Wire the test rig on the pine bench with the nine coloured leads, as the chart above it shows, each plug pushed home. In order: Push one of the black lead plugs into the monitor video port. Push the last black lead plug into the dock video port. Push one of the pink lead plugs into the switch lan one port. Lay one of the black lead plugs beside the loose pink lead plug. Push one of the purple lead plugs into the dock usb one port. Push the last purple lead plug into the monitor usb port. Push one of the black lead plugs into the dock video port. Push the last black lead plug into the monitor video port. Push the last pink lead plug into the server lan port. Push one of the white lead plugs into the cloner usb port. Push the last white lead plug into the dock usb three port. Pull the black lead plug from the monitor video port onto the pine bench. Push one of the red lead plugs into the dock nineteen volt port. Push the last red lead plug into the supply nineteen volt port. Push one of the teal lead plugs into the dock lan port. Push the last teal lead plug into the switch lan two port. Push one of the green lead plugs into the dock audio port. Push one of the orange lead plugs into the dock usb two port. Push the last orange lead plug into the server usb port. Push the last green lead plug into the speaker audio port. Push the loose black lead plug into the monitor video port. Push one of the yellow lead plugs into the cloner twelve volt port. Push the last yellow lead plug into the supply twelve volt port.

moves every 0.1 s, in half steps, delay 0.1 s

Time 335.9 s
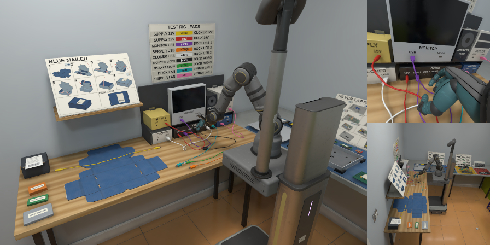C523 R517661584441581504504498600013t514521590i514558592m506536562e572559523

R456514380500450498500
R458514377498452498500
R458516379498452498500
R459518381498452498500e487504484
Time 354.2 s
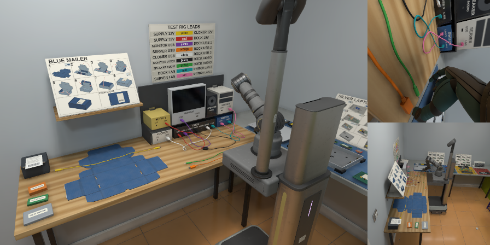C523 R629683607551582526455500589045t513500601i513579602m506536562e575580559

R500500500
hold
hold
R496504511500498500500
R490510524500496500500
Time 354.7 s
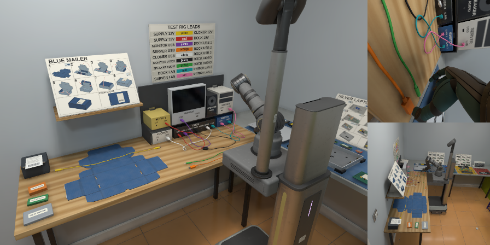C523 R629683607551582526455500589045t513500601i513579602m506536562e575580559

R486516533
R486520533500496500500
R490522522
R496522511500496500500t500502498i500497497
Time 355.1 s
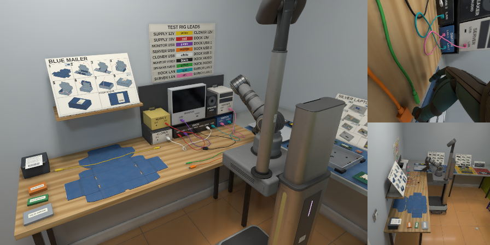C523 R627686612551582527453500588045t513500601i513579602m506536562e575583561

R500516502t500504500i500496500
R504510497t500512500i500489500m500500498
R504506499t500503496i500497495m500500501
R503506504t501505498i500497499m499500500
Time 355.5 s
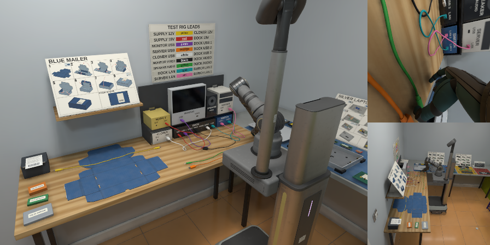C523 R627688613551582528452500588037t511505601i512572602m506536561e575586563

R501508508t503514499i502488499m500500499
R501506508t503519497i502483497m500500497
R505508503t504527493i504475491
R506510499t504522493i503479491m500500497
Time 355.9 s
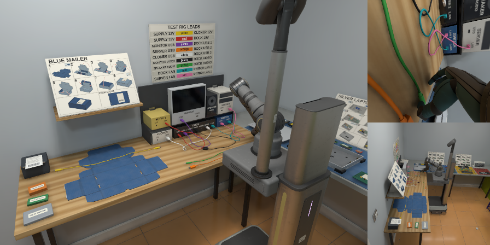C523 R627689614550582528451500587018t511518598i514560598m505536560e575586563

R506508497t503514491i502489488m500500497
R505504495t502493496i499507499m500500504
R507504493t501486495i498514499
R505500493t501490499i499507503
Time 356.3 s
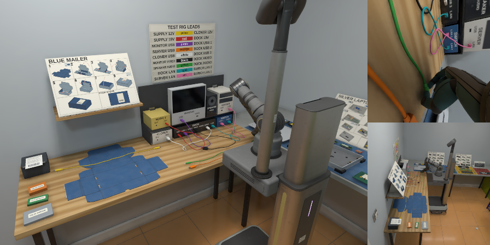C523 R628690613550582528451500587003t514528590i515551590m505536560e575587564

R505498493t500496500i499504501
R503498495t500499501i500501500
R503500495t500500501i500501500
R503500495i500500501
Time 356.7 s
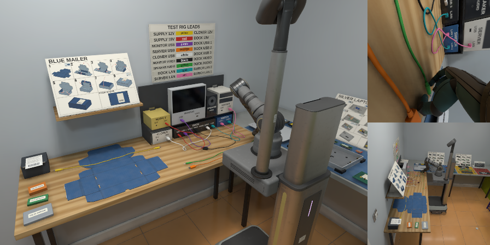C523 R629690612550582528451500587014t514520590i514558591m505536563e576587564

Ri500499500
hold
hold
Rt500503499i500497499
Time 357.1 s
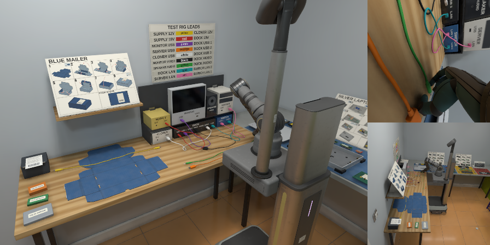C523 R629690611550582528452500587014t514520591i514558591m505536563e576587564

Rt500509497i501491497m500500498
Rt501515494i502486494m500500497
Rt502515494i503487494
R500502500t500495502i499505503m500500501
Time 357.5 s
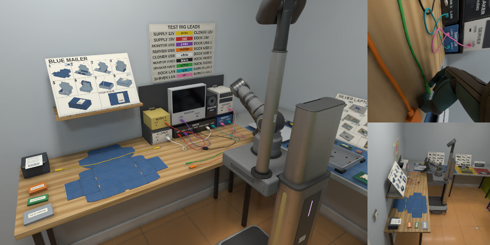C523 R629690611550582528452500587001t515529588i516549588m505536560e576587564

R500506500t500493503i499508504
R500508500t500491503i498509504
Rt500496502i499505502
Ri499504502
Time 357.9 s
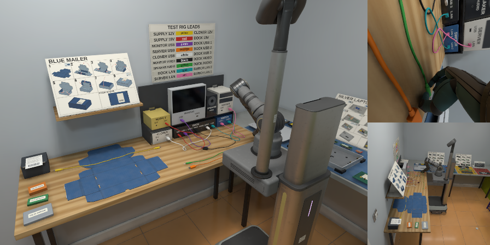C523 R629691611550582528452500588008t514524590i515554590m505536562e576588564

Rt500498501i499504502
hold
Ri499504502
Rt501498502
Rt501503501i500497502
Ri500496501
Rt501504500
Ri501495500
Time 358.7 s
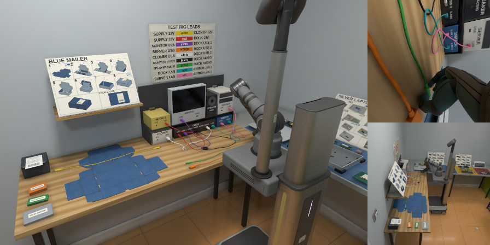C523 R629690611550582528452500587006t514526590i515553591m505536562e576587564

Rt501503500i501495500
hold
Rt500502500i500496500
R502506500i500496501
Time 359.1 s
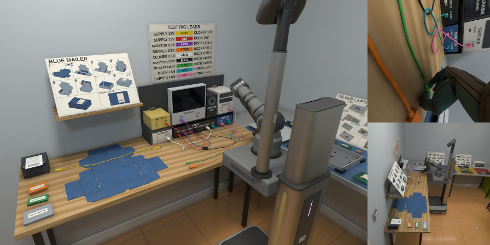C523 R629690611550582528452500587002t514528590i515549591m505536562e576588564

Rt500503501i500496501
Rt501502499i501497499
Rt502510494i502490494m500500498
Rt503517488i504484488m500500497
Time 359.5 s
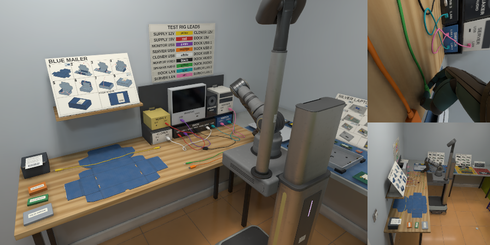C523 R629690611550582528452500587000t514529590i516548591m505536562e576588564

R502498500t503519487i504483487
R500480498498498500500t503520487i504481487m500500497
R490462502500492500500m500500497
R474448505500484500500t502517490i503484490
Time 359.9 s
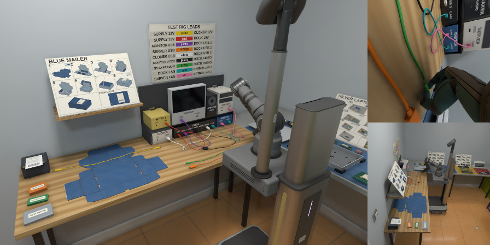C523 R629688611550582528450500587000t514529590i516547591m506536558e576585563

R453446508500476500500t502513493i502488493m500500497
R433446512500468500500t501509495i501491495
R417450513500462500500m500500498
R410458510500456500500m500500498e493460459
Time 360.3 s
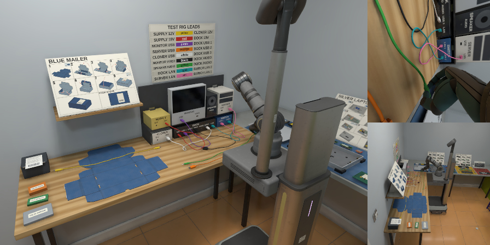C523 R618678613544582537436500577000t514529590i515547592m506536555e576575555

R413468503500454500500e494470467
R416480499500452500500t502512493i503489493m500501499e496480476
R420488494500454502500t502509495i502491495m500501499e499486482
R421496490498454502500t502512493i503489493e496492489
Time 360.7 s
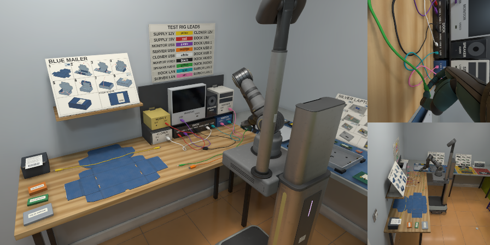C523 R603674613532582548417500556001t515529590i515547592m506537553e575570550

R421498488498454502500t501509495i502491495
R421500488500452500500
R421500488500452500500
R421500488500452500500i501491494
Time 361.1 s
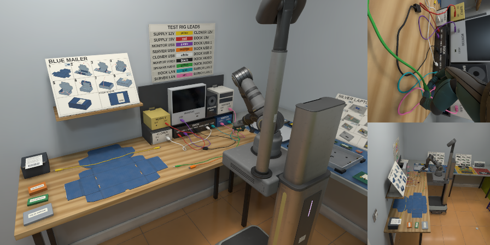C523 R588674611517582555405500530000t515529590i516547592m506537553e574570548

R423500487498454500500
R423500487500454500500
R423500489500454500500
R422502494500454502500e482514501
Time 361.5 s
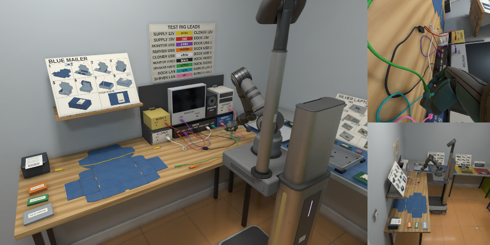C523 R573674609501582558400500502001t514529590i515547592m506537553e572570547

R425504499498454500500e481522505
R426508507498454500500
R423516524498456500500
R413526546500460502500
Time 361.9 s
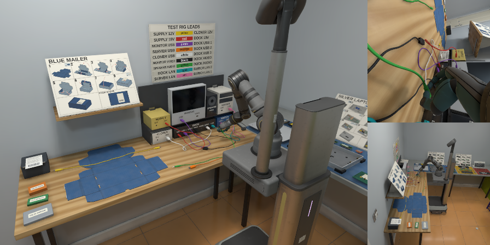C523 R559675610486582555403500474001t514529590i515547592m506537553e569574549

R408534567500466502500
R412538579500470502500t502512494i503489493
R428534576500474500500t502514492i503487491
R446528564500480500500t502516491i503486490
